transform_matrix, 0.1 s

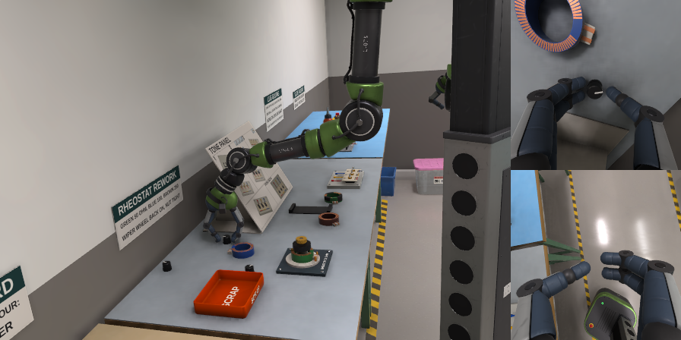R 342 -558 230, 31 -40 -86, -85 -52 -7, 13, tips 0 -16 130, 12 14 131, -12 14 130. L 405 478 20, 0 0 -100, 61 79 0, 29, tips 0 24 145, 12 -23 146, -12 -23 147. Base. Camera -673 1132 572, 78 -56 -28, -61 -79 -9
right matrix: 0.424 -0.852 0.308 0.342 -0.757 -0.520 -0.396 -0.558 0.498 -0.066 -0.865 0.230; gripper: 0.013; thumb: 0.000 -0.016 0.130; index: 0.012 0.014 0.131; middle: -0.012 0.014 0.130
left matrix: -0.793 0.609 0.001 0.405 0.609 0.793 0.003 0.478 0.001 0.003 -1.000 0.020; gripper: 0.029; thumb: 0.000 0.024 0.145; index: 0.012 -0.023 0.146; middle: -0.012 -0.023 0.147
base: 0.000 0.000 0.000

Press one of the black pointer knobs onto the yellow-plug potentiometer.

right index: 0.012 0.015 0.131
left gripper: 0.020; thumb: 0.000 0.019 0.145; index: 0.012 -0.019 0.146; middle: -0.012 -0.017 0.147
